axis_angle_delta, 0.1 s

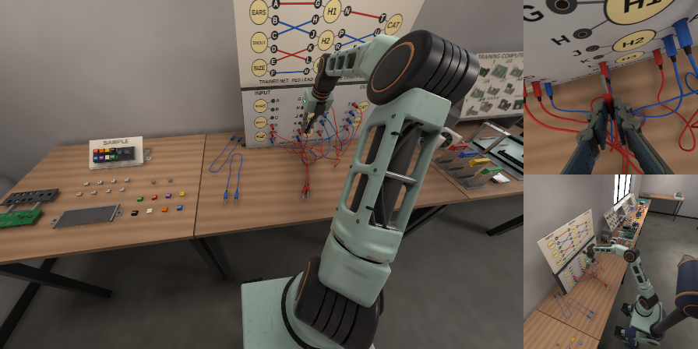R 655 -161 154, 28 2 -96, 1 -100 -1, 13. Base. Head -7 47. Camera -1 125 592, 67 -9 -74, -13 -99 0

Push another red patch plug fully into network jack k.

position: 0.9 0.0 -0.6; rotation: -0.52 -0.80 0.29 0.5; gripper: 0.0
base: 0.0 0.0 0.0
head: 0.0 -0.1
